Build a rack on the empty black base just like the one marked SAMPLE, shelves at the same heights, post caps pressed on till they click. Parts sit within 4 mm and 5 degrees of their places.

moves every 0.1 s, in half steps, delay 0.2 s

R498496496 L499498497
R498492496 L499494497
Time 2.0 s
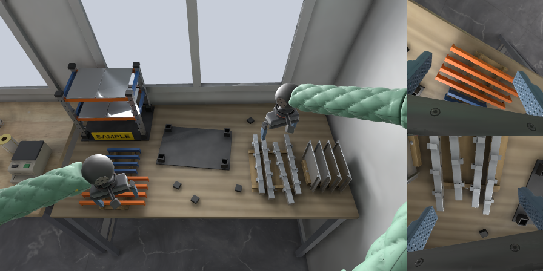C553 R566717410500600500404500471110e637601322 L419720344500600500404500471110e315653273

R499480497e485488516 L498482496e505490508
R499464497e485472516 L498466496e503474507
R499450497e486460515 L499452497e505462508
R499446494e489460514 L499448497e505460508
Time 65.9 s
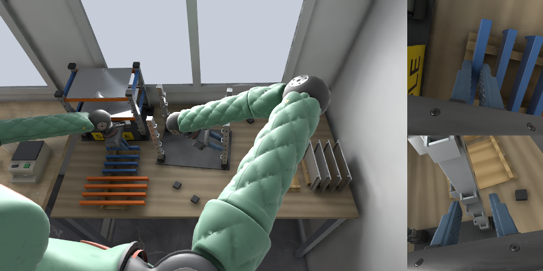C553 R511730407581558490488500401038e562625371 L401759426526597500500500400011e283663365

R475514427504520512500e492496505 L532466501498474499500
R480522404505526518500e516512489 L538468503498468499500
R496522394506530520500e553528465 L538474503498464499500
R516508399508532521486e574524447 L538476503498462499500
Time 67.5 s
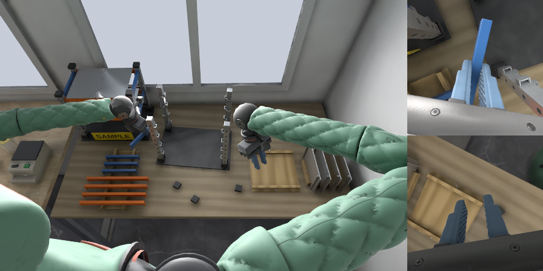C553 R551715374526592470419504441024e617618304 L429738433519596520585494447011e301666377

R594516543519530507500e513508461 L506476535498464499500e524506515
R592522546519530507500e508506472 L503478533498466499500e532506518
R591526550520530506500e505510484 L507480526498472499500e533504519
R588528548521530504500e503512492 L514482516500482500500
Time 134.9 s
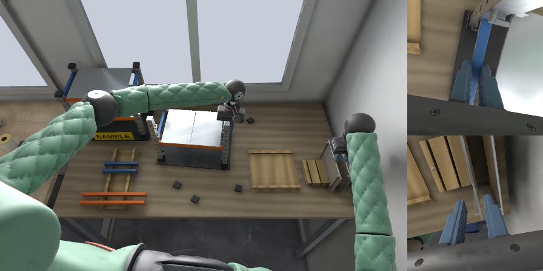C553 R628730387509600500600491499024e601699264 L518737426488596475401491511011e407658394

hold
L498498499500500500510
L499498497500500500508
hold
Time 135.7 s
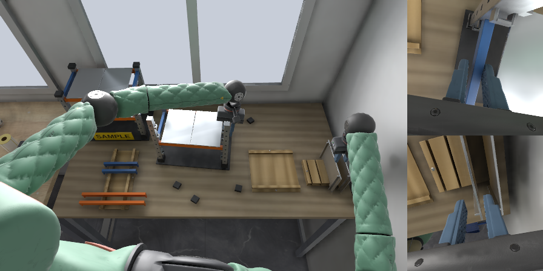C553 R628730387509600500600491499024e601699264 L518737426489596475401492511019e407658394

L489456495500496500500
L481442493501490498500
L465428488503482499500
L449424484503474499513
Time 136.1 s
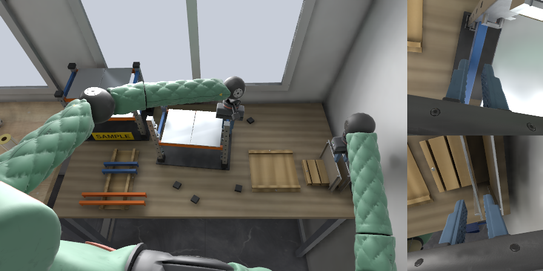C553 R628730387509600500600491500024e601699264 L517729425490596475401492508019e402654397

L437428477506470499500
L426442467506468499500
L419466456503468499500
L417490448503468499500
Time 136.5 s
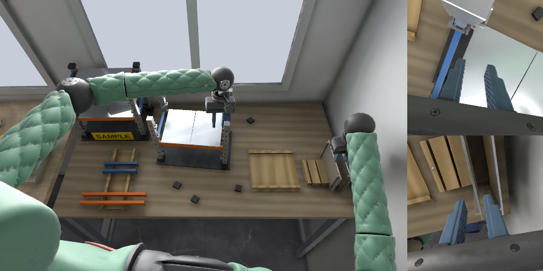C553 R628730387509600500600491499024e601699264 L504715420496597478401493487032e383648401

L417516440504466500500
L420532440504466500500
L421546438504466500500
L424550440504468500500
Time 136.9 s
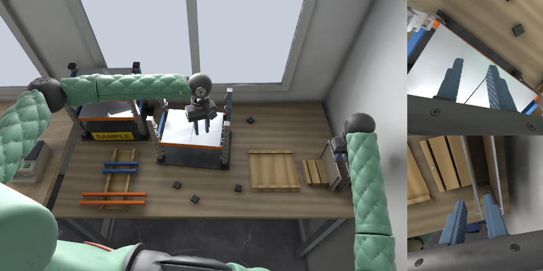C553 R628730387509600500600491499024e601699264 L487717409501598481407494463032e361651401

L424554440504468500500
L425554443504468500500
L422554448503468502500
L416552454503466502500
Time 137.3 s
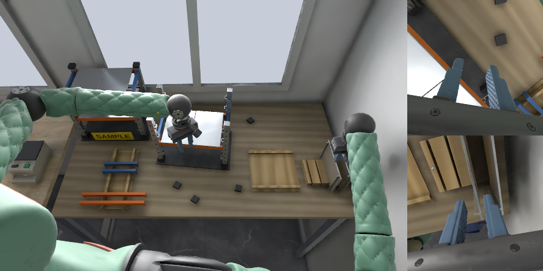C553 R628730387509600500600491499024e601699264 L472729397505599486418496442032e343657397

L410550462505466503500
L405546471505468503500
L402540483505468503500e420512466
L399534495503468502500
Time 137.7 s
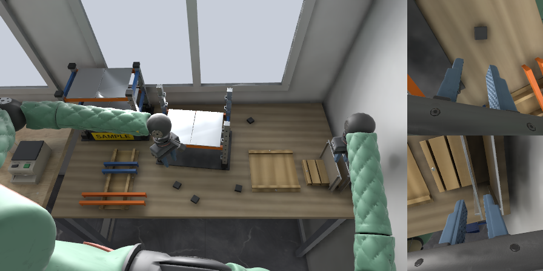C553 R628730387509600500600491499024e601699264 L453740390506599491435497424032e325663390

L397528506502468504500
L395522516504466505500
L396514526504466505500
L394512533504468505500
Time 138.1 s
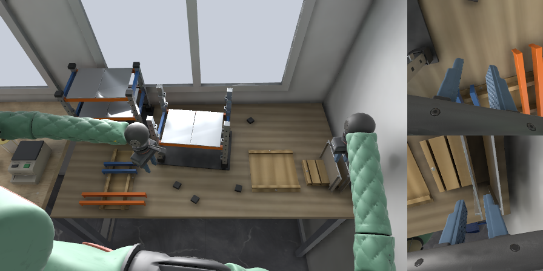C553 R628730387509600500600491499024e601699264 L432746391505600495455498411032e306664381

L395508535504468505500e433484460
L397506539502468504500e439480462
L401504541502468504500e445482463
L403504541504470505500
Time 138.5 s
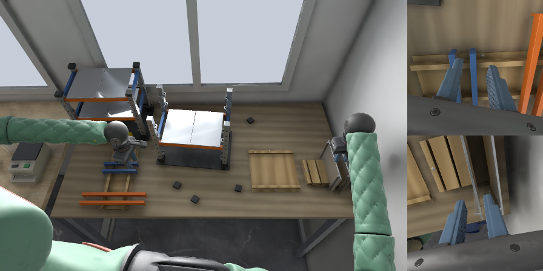C553 R628730387509600500600491499024e601699264 L410749399503600498478499402032e289660371

L419504531502474504500
L437502524502480504500
L465500514501488503500
L488498504
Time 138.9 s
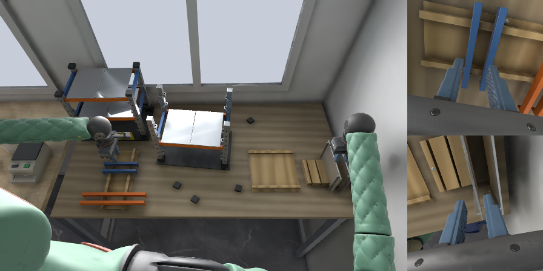C553 R628730387509600500600491499024e601699264 L393750406501600500497500400032e279657364

hold
hold
hold
hold
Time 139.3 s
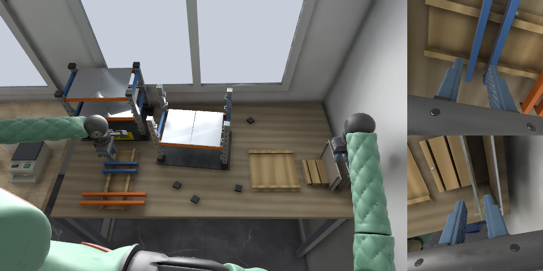C553 R628730387509600500600491499024e601699264 L392750407500600500499500400032e279657363

L504516498
L511534498
L515548498
L515552498500502500500
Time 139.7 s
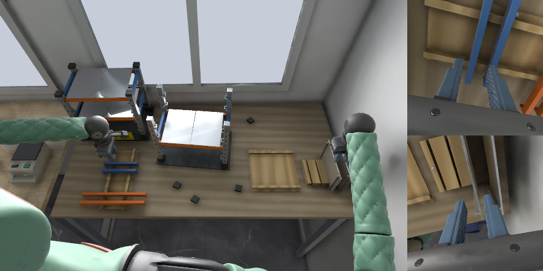C553 R628730387509600500600491499024e601699264 L393754407500600500499500400032e280659364

L509550496
L501540498e518518509
L499528497e515510510
L498520499
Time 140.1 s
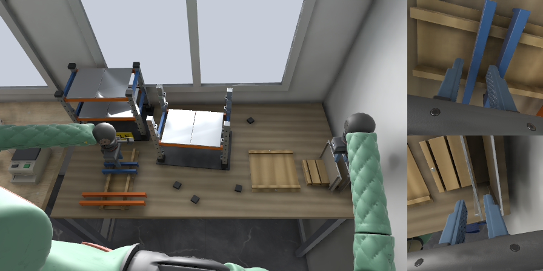C553 R628730387509600500600491499024e601699264 L395764407500600500498500400032e284665365

L498510499
L497504498
hold
L498498496500500500468
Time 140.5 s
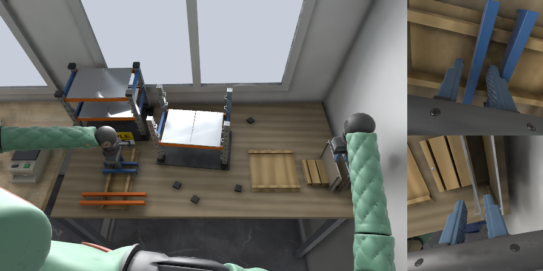C553 R628730387509600500600491499024e601699264 L395767407500600500498500400032e285666365

hold
L498498499
hold
hold
hold
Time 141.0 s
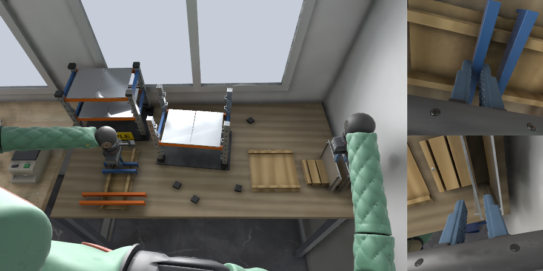C553 R628730387509600500600491499024e601699264 L395767407500600500498500400011e285666365

L498490499
L498478499
L498462499501498498500
L503448499
L510440506500492500500
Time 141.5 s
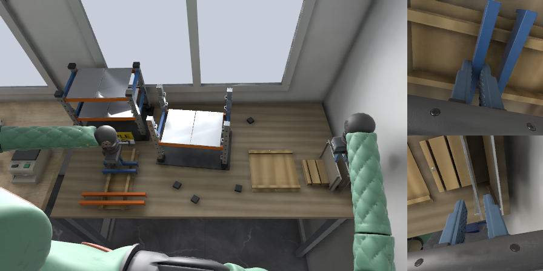C553 R628730387509600500600491499024e601699264 L395765407500600500498500400011e284664365

L521438516500484500500
L533436526500474500500
L544432535500466500500
L546432536500462500500e545488541
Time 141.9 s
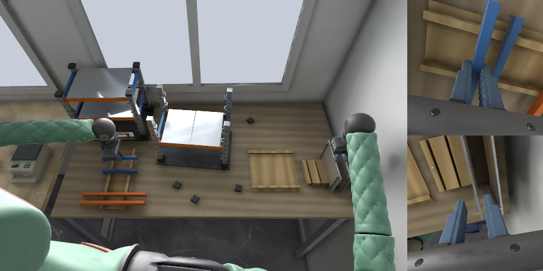C553 R628730387509600500600491499024e601699264 L399753410500600501507500400011e285661368

L544428535500462500500e544484539
L537424531500462500500e540484535
L533420530500462500500e536484532
L531416529500460500500e536480532
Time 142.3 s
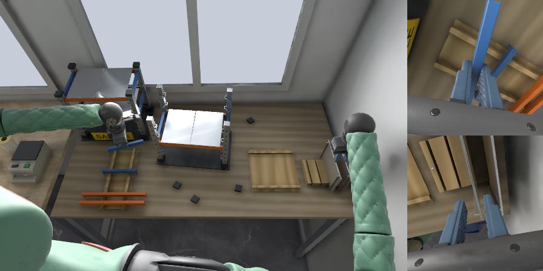C553 R628730387509600500600491499024e601699264 L409738417500600500534500406011e292657375

L531416526500460500500
L533416526500460500500
L538420526500462500500
L542422527500462500500
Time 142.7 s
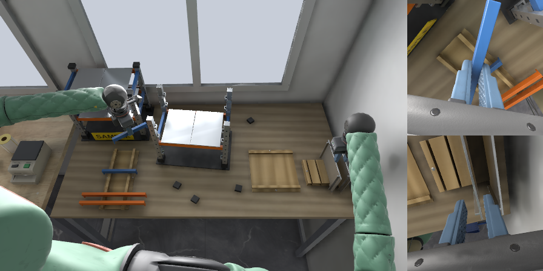C553 R628730387509600500600491499024e601699264 L416721424500600500560500420011e298652380

L545424526500462500500
L548424525502460501500
L551426525502460501500
L551430525501462498500
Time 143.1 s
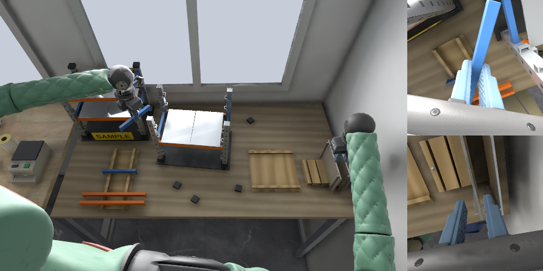C553 R628730387509600500600491499024e601699264 L425705430500600500580500440011e308648387

L551434525501464498500
L543452522500470500500e557480529
L533482516500478500500
L521510508500486500500
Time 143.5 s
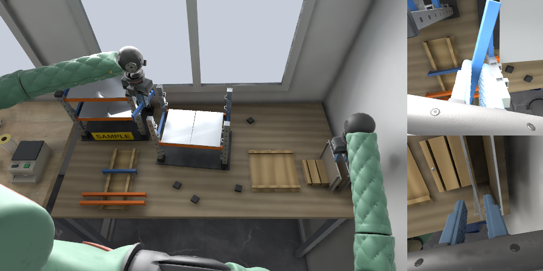C553 R628730387509600500600491499024e601699264 L437692435500600500593500464011e318643393

L506536502500492500500
L500542500
L499534502501496498500
L499518502
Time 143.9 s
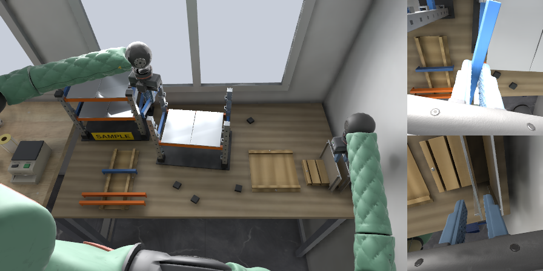C553 R628730387509600500600491499024e601699264 L441696437499600500596501473011e321646393

hold
hold
hold
hold
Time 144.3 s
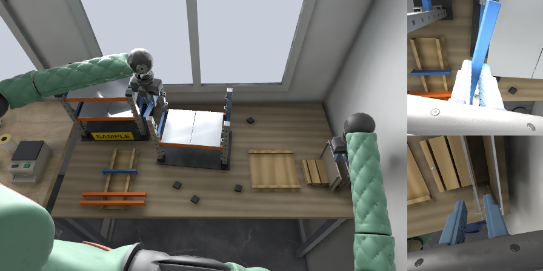C553 R628730387509600500600491499024e601699264 L441700438500600500597500474011e322647393

L500496507500498500500
L500496514
L502496511500496500500
hold
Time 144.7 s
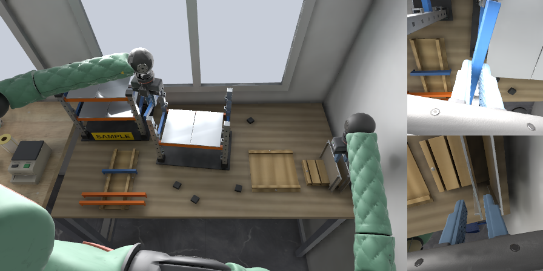C553 R628730387509600500600491499024e601699264 L441700440500600500597500475011e323647394

L504496498500490500500
L508496495501482498500
L509498494501482498500
L505498492500486500500
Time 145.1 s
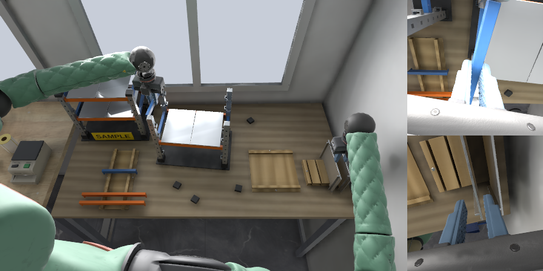C553 R628730387509600500600491499024e601699264 L443700440500600500598500483011e324648394

L502498489
L499500490
L498508492
L498514496
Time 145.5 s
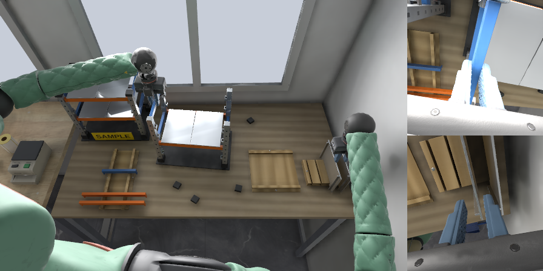C553 R628730387509600500600491499024e601699264 L444700439500600500599500489011e325648394

L497520498
L497520498
L498512496
hold
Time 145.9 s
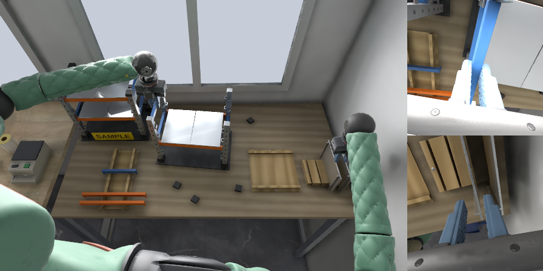C553 R628730387509600500600491499024e601699264 L444705438500600500599500489011e325651394

hold
L497498498
hold
L497500498
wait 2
L498500499502498501510
L498500499502498501508
L497500498500500500500
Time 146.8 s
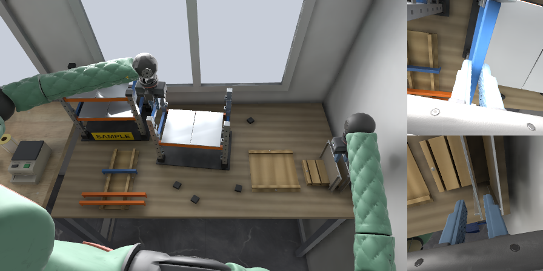C553 R628730387509600500600491499024e601699264 L444705438500600500599500489011e325651394

hold
L498490496
L498480496
L494466494500502500500
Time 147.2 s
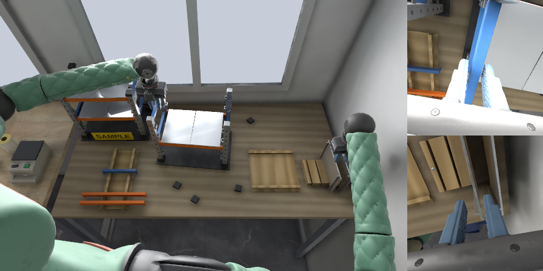C553 R628730387509600500600491499024e601699264 L444705438500600500599500489019e325651394

L489454488500506500500
L477448473501514498500
L460448458501522498500
L445462444500530500500
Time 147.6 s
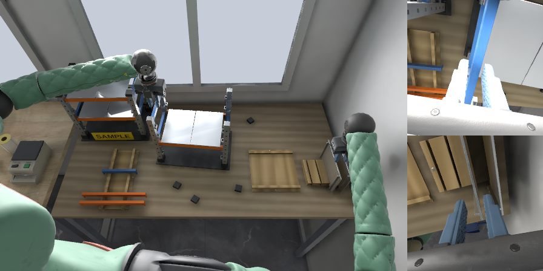C553 R628730387509600500600491499024e601699264 L443698437500600500599500486019e322647393

L435484435500534500500
L430510432500538500513
L430532435499538502500
L435548438499538502500
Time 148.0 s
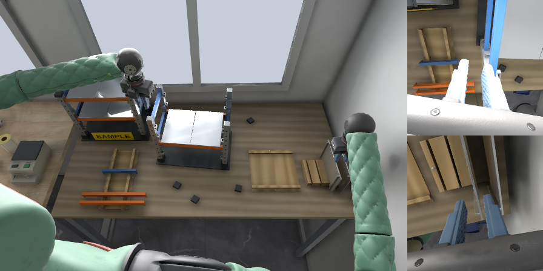C553 R628730387509600500600491499024e601699264 L431693425500600501593500464019e307645387

L437558439498538499500
L438562442498536499500e449518461
L436564443499536502500e449514461
L440564445500538500500
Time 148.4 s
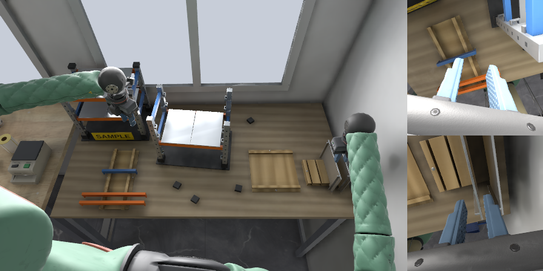C553 R628730387509600500600491499024e601699264 L418704412500600500580500440032e293649378

L439568443500538500500
L440568445500536500500
L440570445500538500500
L442568446500538500500
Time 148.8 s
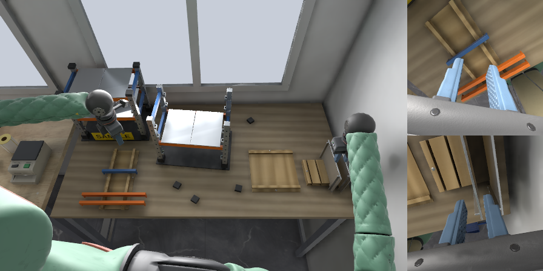C553 R628730387509600500600491499024e601699264 L405718401500600501560501420032e282652367

L444566443498536499500
L445566441498536499500e463508458
L446564440500536500500e465504459
L448562436500536500500
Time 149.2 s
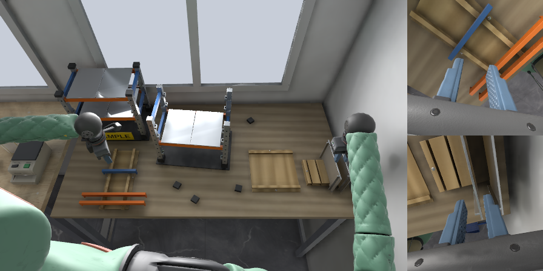C553 R628730387509600500600491499024e601699264 L393733390500600500536500407032e271655357

L452556430500536500500
L460548432500534500500
L472534440500528500500
L485520460500516500500
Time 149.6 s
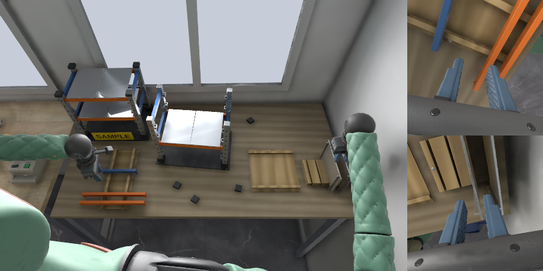C553 R628730387509600500600491499024e601699264 L383746376500600500510500400032e264656347

L494508480
L497500493500502500500
hold
L498498499
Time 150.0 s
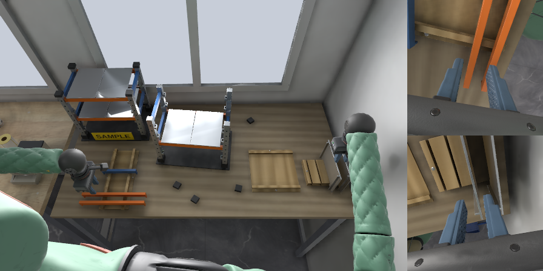C553 R628730387509600500600491499024e601699264 L380750369500600500499500400032e262657344

hold
hold
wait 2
L522512499
L545526500e543532544
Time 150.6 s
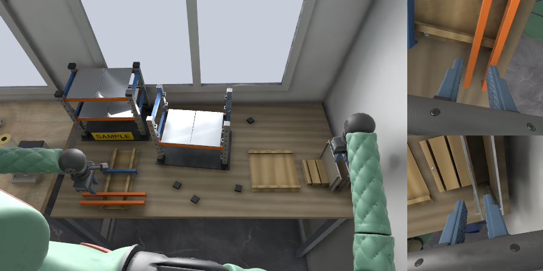C553 R628730387509600500600491499024e601699264 L380750369500600500499500400032e262657344

L560538498e557542555
L562544499e560544552
L547546497
L525544497
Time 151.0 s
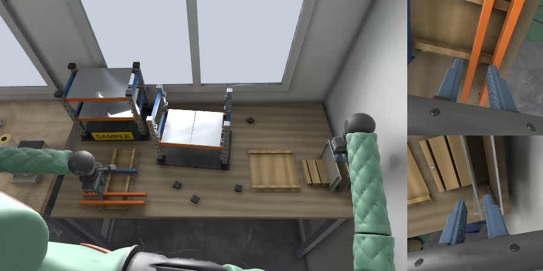C553 R628730387509600500600491499024e601699264 L390757369500600500499500400032e272665353

L507538497
L499528497
L498516499
L498504499
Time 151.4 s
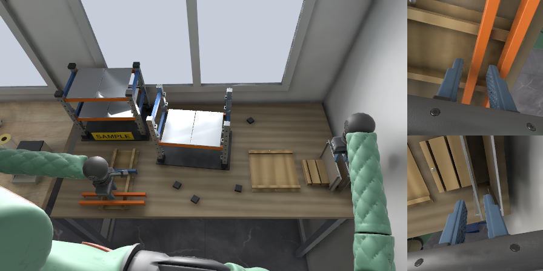C553 R628730387509600500600491499024e601699264 L395766369500600500499500400032e277670355

L498500499
L498498499500500500468
hold
hold
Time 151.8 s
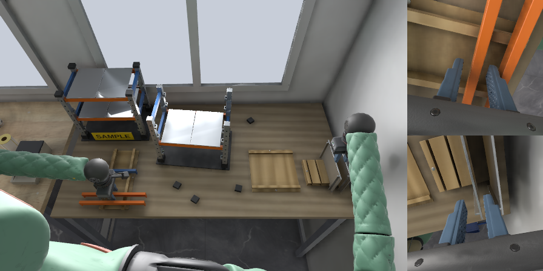C553 R628730387509600500600491499024e601699264 L395767369500600500499500400032e277670355

hold
hold
L499484497
L499470497
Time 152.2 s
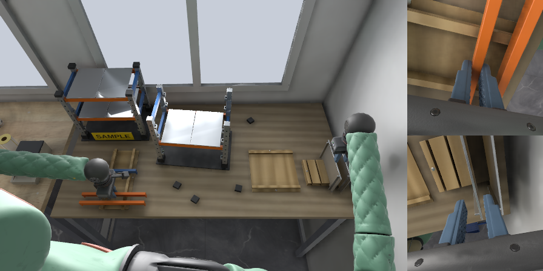C553 R628730387509600500600491499024e601699264 L395767369500600500499500400012e277670355

L501454498501498498500
L503446499500496500500
L514444500500488500500e509484520
L526444500500480500500
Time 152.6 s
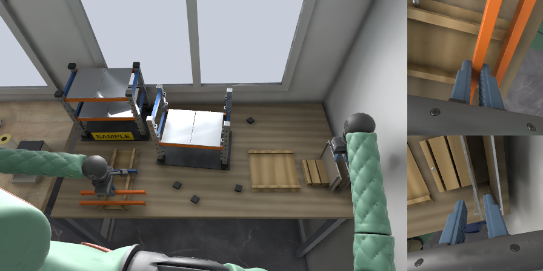C553 R628730387509600500600491499024e601699264 L396759369500600500501500400012e276668355

L539446501500470500500
L547446501498464499500
L551448502500462500500
L551448502500462500500
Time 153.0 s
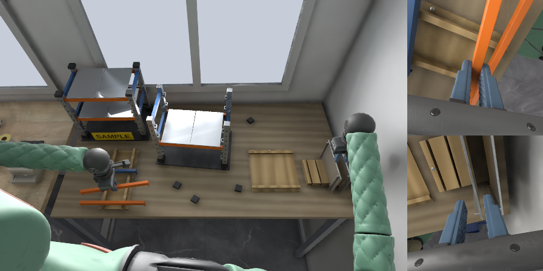C553 R628730387509600500600491499024e601699264 L404748370500600500521500402012e280667360

L552448500500460500500
L551448502500462500500e549508538
L550450503500462500500e551506539
L551450506500462500500e554506539
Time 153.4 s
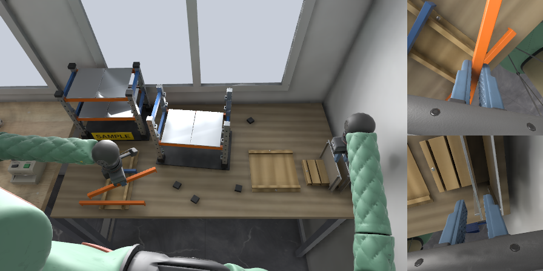C553 R628730387509600500600491499024e601699264 L415737370500600500548500412012e290670367

L552448507500460500500
L553448510501462498500
L552450511501462498500
L551452513500462500500
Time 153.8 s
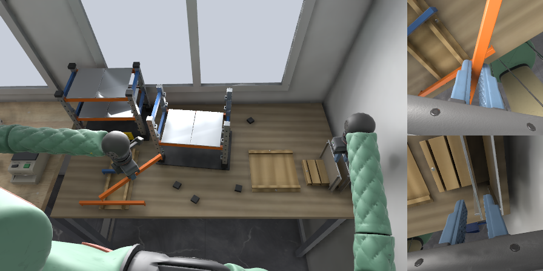C553 R628730387509600500600491499024e601699264 L427727372500600500571500430012e300671374

L551454516500460500500
L553456521502460501500
L551458528500462500500
L549460531500462500500
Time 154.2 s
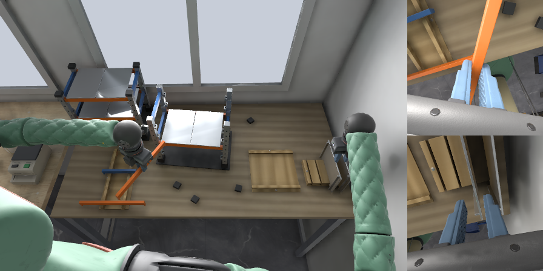C553 R628730387509600500600491499024e601699264 L438718376500600500589500454012e313673381

L549462535501462498500
L548464537501462498500
L547466542500462500500e561492527
L547470546502460501500e557468534
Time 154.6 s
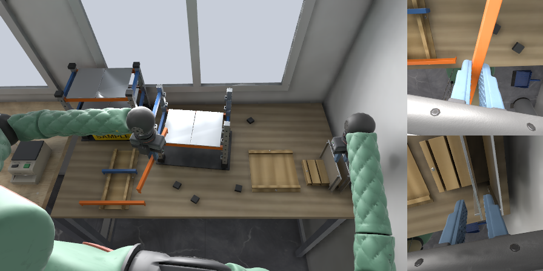C553 R628730387509600500600491499024e601699264 L449710384500600500598500480012e324673386

L544472549502460501500e550452537
L543474551501462498500e550464529
L541476552501462498500
L538476552501462498500
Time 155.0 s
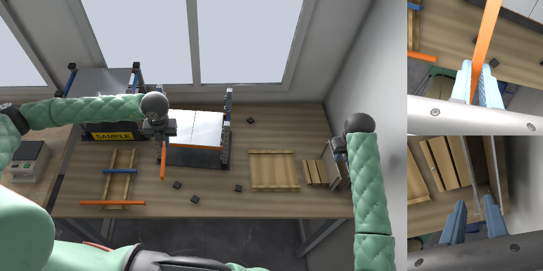C553 R628730387509600500600491499024e601699264 L460705395500600500600500509012e334665392

L537476557500460500500
L537476554500462500500
L537476557502462501500
L533478556503462499500
